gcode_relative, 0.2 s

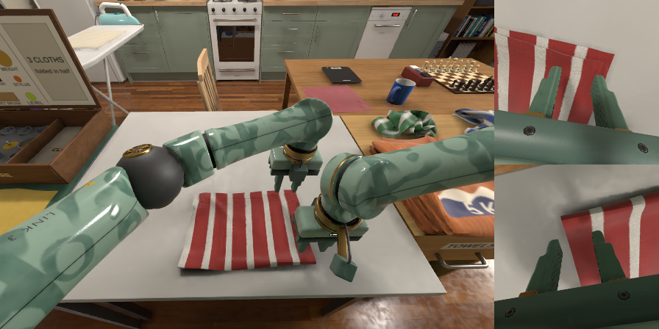R 382 -136 812, 1 5 -100, -5 100 5, 35. L 538 -102 810, 1 7 -100, 6 -100 -7, 35. Base. Head 0 46. Camera 212 0 1231, 70 0 -72, 0 -100 0

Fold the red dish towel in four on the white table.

T1 G91 G1 X-0.4 Y1.6 Z-2.6
T2 G91 G1 X0.8 Y-12.2 Z-4.4
